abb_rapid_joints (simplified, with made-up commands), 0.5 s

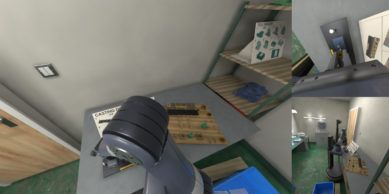R joints -78 37 106 0 37 -41, 139 364 87, 0 0 -100, 88 48 0, 18. Torso joints 537. Base. Head 9 45. Camera 20 168 765, 70 11 -71, 16 -99 0
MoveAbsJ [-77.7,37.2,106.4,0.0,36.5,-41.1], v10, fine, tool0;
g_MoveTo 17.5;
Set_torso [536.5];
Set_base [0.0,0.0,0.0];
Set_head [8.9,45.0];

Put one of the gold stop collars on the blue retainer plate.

MoveAbsJ [-77.4,38.9,106.6,0.1,34.5,-41.4], v30, fine, tool0;
g_MoveTo 0.0;
Set_base [-0.1,0.0,0.0];
